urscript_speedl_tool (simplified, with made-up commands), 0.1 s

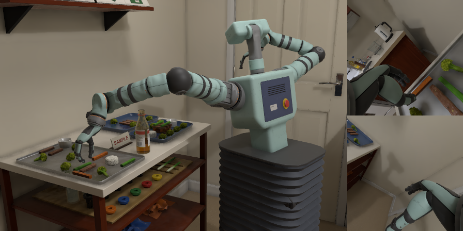R 422 231 1976, 0 100 0, -68 0 74, 81, tips 13 -10 103, 18 89 104, 3 90 105. L -317 434 1130, 1 100 0, 51 0 86, 28, tips 13 -19 105, 20 -59 105, 5 -60 105. Base. Camera 508, -1 25 97, 100 2 0

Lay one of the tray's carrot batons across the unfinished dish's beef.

right: speedl(in_tool([0.000, 0.000, 0.000, 0.00, 0.00, 0.00]), a=5)
right: rq_move(0)
right: set_thumb([0.000, 0.000, 0.000])
right: set_index([0.000, 0.000, 0.000])
right: set_middle([0.000, 0.000, 0.000])
left: speedl(in_tool([0.036, -0.068, 0.094, 0.00, 0.00, 0.00]), a=5)
left: rq_move(166)
left: set_thumb([0.000, 0.000, 0.000])
left: set_index([0.000, 0.000, 0.000])
left: set_middle([0.000, 0.000, 0.000])
set_base([0.000, 0.000, 0.00])
